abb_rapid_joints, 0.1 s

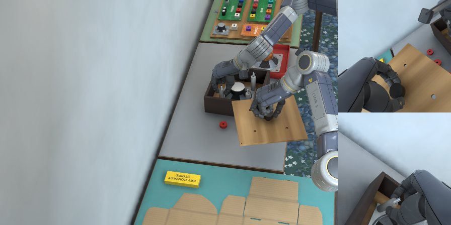R joints 23 82 -94 85 40 -75 79, 599 -76 70, 8 -3 -100, 98 -15 9, 5, tips 15 33 124, 16 62 126, 7 45 63, -10 42 56, -22 42 51. L joints 48 77 -64 124 57 -104 60, 430 164 191, 0 0 -100, -100 0 0, 24, tips 15 -27 124, 24 -66 125, 7 -66 125, -11 -43 56, -22 -42 51. Torso joints 512. Base. Camera 424 1342 1288, 19 -71 -67, -98 -17 -10
T_ROB_R: MoveAbsJ [22.9,81.7,-94.3,85.1,40.4,-74.7,79.0], vmax, fine, tool0;
T_ROB_R: g_MoveTo 5.2;
T_ROB_R: Set_thumb [15.4,33.3,124.5];
T_ROB_R: Set_index [15.6,61.8,125.7];
T_ROB_R: Set_middle [6.8,45.2,62.9];
T_ROB_R: Set_ring [-9.7,42.0,56.1];
T_ROB_R: Set_little [-22.0,41.8,50.7];
T_ROB_L: MoveAbsJ [48.3,76.9,-64.0,124.4,57.0,-103.6,60.4], vmax, fine, tool0;
T_ROB_L: g_MoveTo 24.3;
T_ROB_L: Set_thumb [15.5,-26.8,124.2];
T_ROB_L: Set_index [23.9,-65.8,125.4];
T_ROB_L: Set_middle [6.8,-66.4,124.8];
T_ROB_L: Set_ring [-10.6,-42.5,56.2];
T_ROB_L: Set_little [-22.0,-41.8,50.6];
Set_torso [512.5];
Set_base [0.0,0.0,0.0];

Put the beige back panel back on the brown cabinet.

T_ROB_R: MoveAbsJ [22.9,82.0,-93.8,85.4,40.7,-75.2,78.7], vmax, fine, tool0;
T_ROB_R: g_MoveTo 9.3;
T_ROB_R: Set_thumb [15.4,30.3,124.4];
T_ROB_R: Set_index [15.6,65.2,125.6];
T_ROB_R: Set_middle [6.8,45.2,62.8];
T_ROB_R: Set_ring [-9.8,42.2,56.0];
T_ROB_R: Set_little [-21.7,41.9,50.5];
T_ROB_L: MoveAbsJ [48.3,76.9,-63.9,124.5,57.1,-103.7,60.4], vmax, fine, tool0;
T_ROB_L: g_MoveTo 9.3;
T_ROB_L: Set_thumb [18.0,-48.9,117.1];
T_ROB_L: Set_index [21.8,-52.9,121.4];
T_ROB_L: Set_middle [7.0,-57.3,121.6];
T_ROB_L: Set_ring [-10.8,-42.8,56.1];
T_ROB_L: Set_little [-21.6,-41.8,50.5];
Set_base [-0.1,0.0,0.0];
